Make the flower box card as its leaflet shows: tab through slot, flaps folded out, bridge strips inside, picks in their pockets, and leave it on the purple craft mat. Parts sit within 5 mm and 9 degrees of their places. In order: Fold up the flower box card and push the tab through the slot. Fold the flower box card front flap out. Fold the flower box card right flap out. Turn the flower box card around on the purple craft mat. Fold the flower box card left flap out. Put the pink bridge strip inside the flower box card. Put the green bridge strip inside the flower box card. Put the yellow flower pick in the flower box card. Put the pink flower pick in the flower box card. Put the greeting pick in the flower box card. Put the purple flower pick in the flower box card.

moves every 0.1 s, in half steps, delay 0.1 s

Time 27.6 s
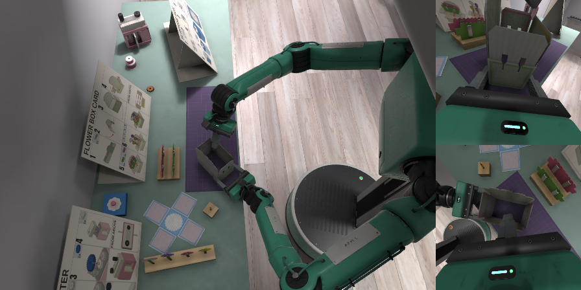C563 R492759379482591462410500543000e573728457 L500791366438534571575499566081e551714256

L501498502
hold
L503498500
L504498502
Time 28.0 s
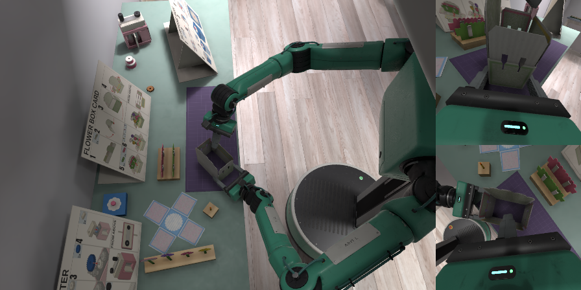C563 R492759379482591462410500543000e573728457 L500791366438534571575499566081e550714256

hold
hold
R502530499
R504556499500498500500
R520548512
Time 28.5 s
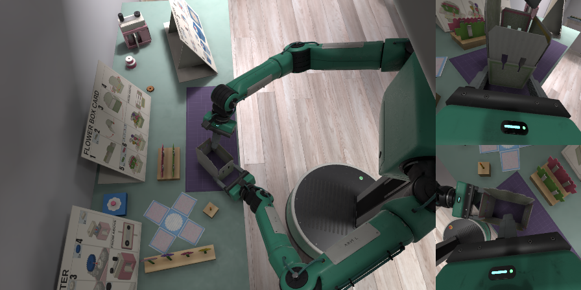C563 R491761379481591462410499543000e573728457 L500791366438534571575499566081e550714256

R533518527
R541510537
R539522535
R533534527 L503498500500500500500
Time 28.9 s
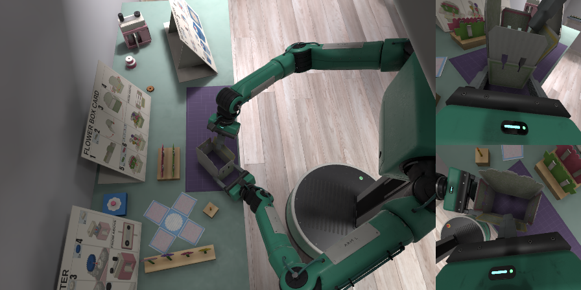C563 R497768383482591462409499542000e577733463 L500791366438534571575500566081e550714256

R526544522
R518544516
R513542513
R510534510
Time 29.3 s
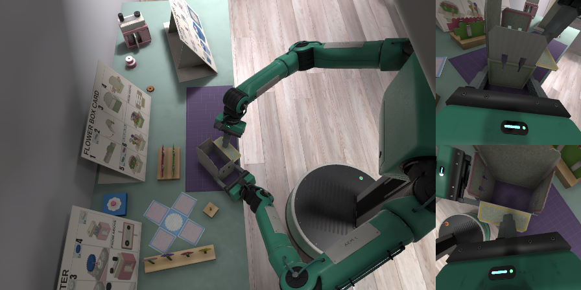C563 R502776388482591462409499542000e582738469 L501791366438534571575500566081e550714256

R508526506
R505514503
hold
hold
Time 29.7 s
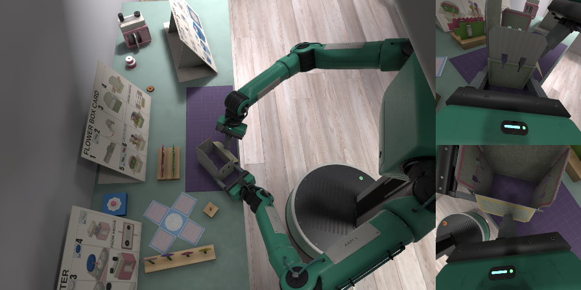C563 R503782389482591462409500542000e584741470 L501791366438534571575500566081e550714256

hold
hold
hold
R502500499
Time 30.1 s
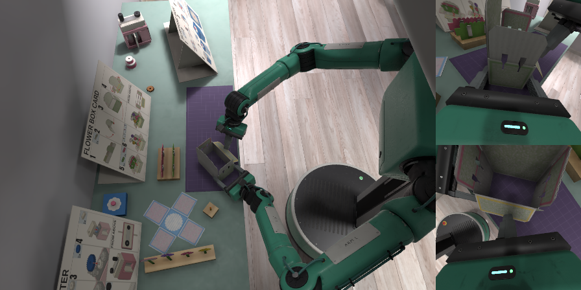C563 R503782389482591462409500542000e584741470 L500791366438534571575500566081e550714256

hold
hold
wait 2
R503500500
hold
